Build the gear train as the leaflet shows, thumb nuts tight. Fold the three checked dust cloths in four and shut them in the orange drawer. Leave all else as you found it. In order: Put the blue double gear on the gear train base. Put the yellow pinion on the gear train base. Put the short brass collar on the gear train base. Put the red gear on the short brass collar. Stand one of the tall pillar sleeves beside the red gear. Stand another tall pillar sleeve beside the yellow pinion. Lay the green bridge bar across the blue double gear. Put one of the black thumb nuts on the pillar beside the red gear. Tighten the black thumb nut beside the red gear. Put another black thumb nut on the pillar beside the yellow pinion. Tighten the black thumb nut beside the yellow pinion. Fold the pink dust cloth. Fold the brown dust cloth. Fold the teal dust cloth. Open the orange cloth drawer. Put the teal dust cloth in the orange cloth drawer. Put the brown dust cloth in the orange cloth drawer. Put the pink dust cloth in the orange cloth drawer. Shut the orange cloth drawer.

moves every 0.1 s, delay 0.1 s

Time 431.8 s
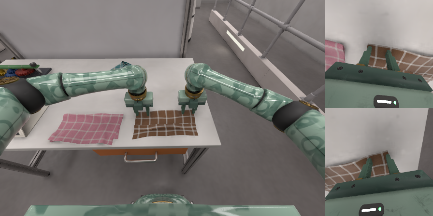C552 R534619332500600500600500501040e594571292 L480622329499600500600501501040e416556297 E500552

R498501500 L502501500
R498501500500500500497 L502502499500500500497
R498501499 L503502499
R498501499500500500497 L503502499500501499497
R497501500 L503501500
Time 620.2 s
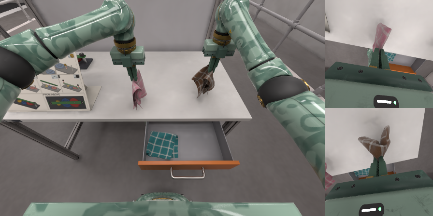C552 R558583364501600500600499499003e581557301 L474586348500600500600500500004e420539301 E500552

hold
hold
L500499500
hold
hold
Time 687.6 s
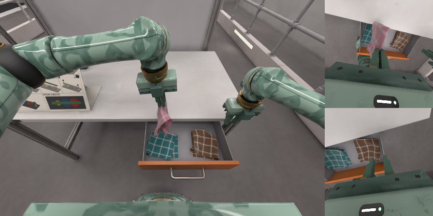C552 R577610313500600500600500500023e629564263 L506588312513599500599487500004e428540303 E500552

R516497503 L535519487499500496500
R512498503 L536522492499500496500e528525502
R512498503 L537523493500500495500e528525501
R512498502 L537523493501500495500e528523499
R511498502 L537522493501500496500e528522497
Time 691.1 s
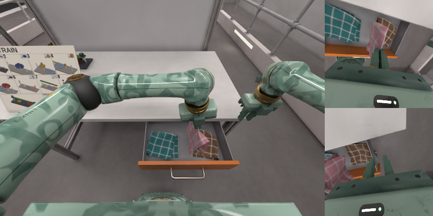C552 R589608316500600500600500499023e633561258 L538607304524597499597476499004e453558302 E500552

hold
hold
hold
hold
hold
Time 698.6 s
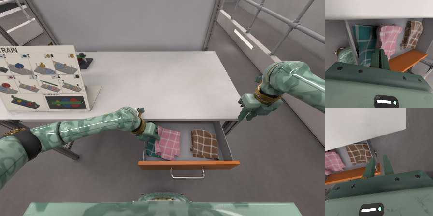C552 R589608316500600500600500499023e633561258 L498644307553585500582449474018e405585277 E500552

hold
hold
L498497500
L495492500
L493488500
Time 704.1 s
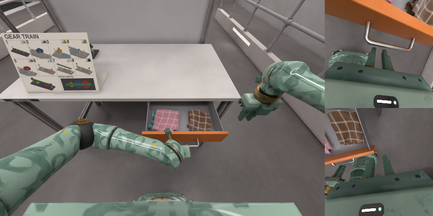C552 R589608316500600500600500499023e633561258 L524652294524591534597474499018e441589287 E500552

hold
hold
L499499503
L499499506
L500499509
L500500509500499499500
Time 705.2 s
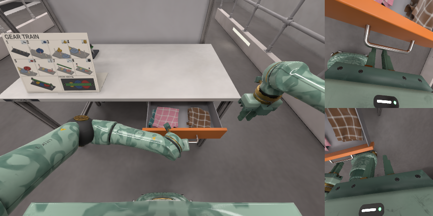C552 R589608316500600500600500499023e633561258 L525652302525591534596474500017e441586289 E500552

L500499523
L500498525
L500498524
L500498524
L500498525e503491506
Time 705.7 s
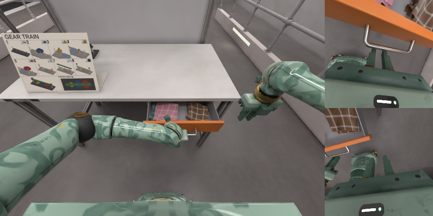C552 R589608316500600500600500499023e633561258 L525653314525591534597474500017e441584291 E500552

L500498525
L500498525
L500498524
L500498524
L500498524
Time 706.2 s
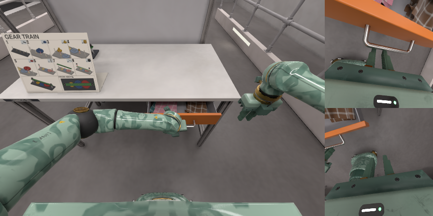C552 R589608316500600500600500499023e633561258 L525653326525591534597474500017e444580293 E500552

L500498524
L500498524
L500498523
L500498519
L500498514
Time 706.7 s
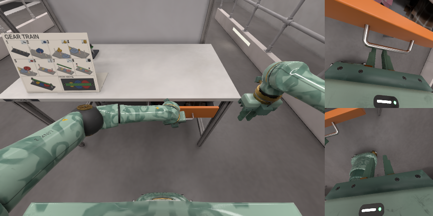C552 R589608316500600500600500499023e633561258 L525652338524591534597474500017e448579294 E500552

L500498511e504495503
L500498510
L500499510
L500499510
L499499506500500500500
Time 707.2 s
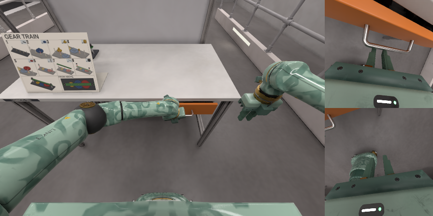C552 R589608316500600500600500499023e633561258 L525652343524591534597474500017e450577295 E500552

hold
hold
L500499503
L500499505
L500499506
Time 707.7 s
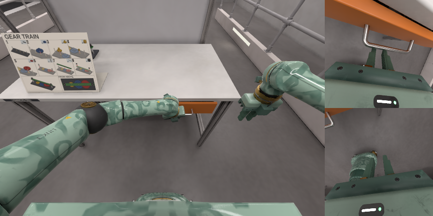C552 R589608316500600500600500499023e633561258 L525652345524591534597474500017e451577295 E500552

L500499506
L500499506
L500499506
hold
hold
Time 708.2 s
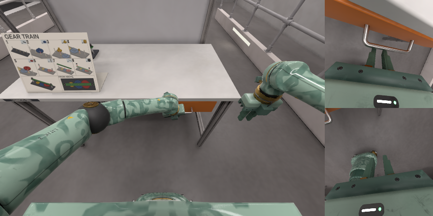C552 R589608316500600500600500499023e633561258 L525652347524591534597474500017e453577295 E500552

hold
L500499502
L500499503
hold
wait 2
L500499502
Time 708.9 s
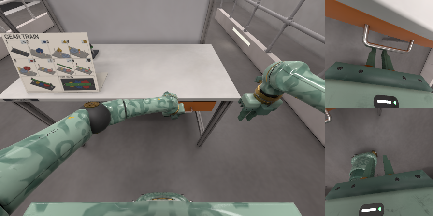C552 R589608316500600500600500499023e633561258 L525652348524591534597474500017e453577295 E500552

L500499503
hold
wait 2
L500499502
L500499503
hold
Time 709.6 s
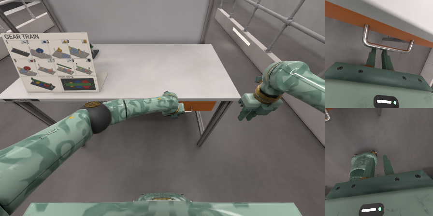C552 R589608316500600500600500499023e633561258 L525652349524591534597474500017e454576295 E500552

hold
L500498497501499499523
L499497491
L500497485
L497496484500500501500
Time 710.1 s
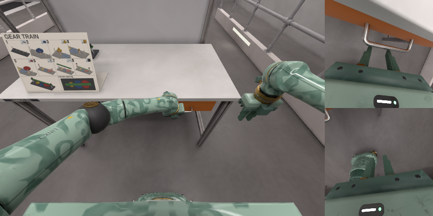C552 R589608316500600500600500499023e633561258 L525651347525591535596474500040e451577295 E500552

L485489483498501503500
L470481482496501505500e467486508
L462477481495501505500e462481508
L461477481495501506500e463480506
L462477481495501506500
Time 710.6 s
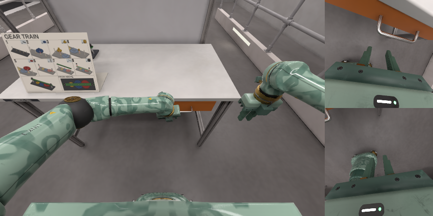C552 R589608316500600500600500499023e633561258 L513644338519593530598480500040e435570298 E500552

L461477481494501507500
L461477481494501507500
L461477480495501507500
L461476480495500506500
L461476481494500507500
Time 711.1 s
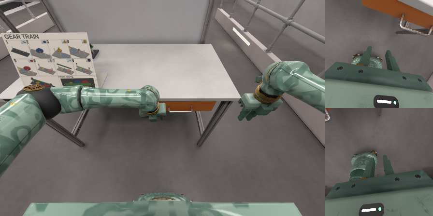C552 R589608316500600500600500499023e633561258 L493631328509597522600490500040e418560297 E500552

L461476481494501507500
L464478482495501506500
L477486488496500504500
L491495495
hold
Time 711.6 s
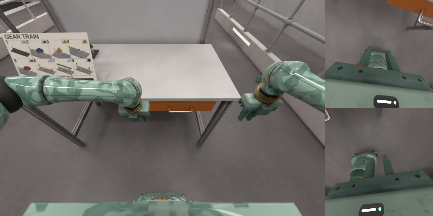C552 R589608316500600500600500499023e633561258 L477622320501599515600499500040e408552295 E500552

hold
hold
hold
hold
hold
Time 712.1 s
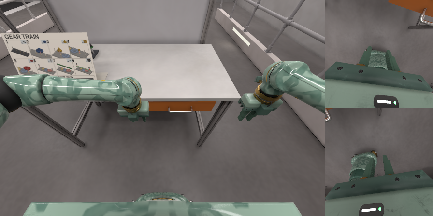C552 R589608316500600500600500499023e633561258 L477622320501599514600499500040e408552295 E500552

hold
hold
hold
hold
hold
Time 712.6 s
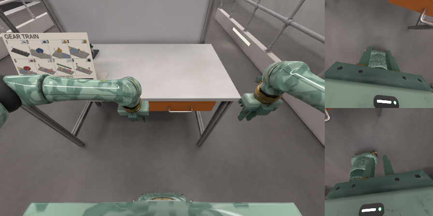C552 R589608316500600500600500499023e633561258 L477622320501599514600499500040e408552295 E500552

done
